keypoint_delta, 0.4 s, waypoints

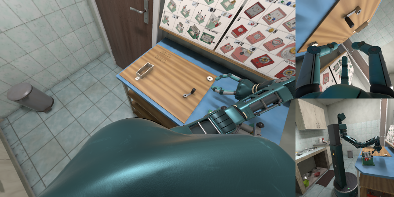R 373 483 344, -67 47 58, -55 -83 4, 44, tips 0 -30 153, 26 15 152, -26 15 152. Base. Camera 602, 0 88 47, 100 0 0

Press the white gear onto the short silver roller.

R500507500502504500497496500i500500500m500500500 B500500500
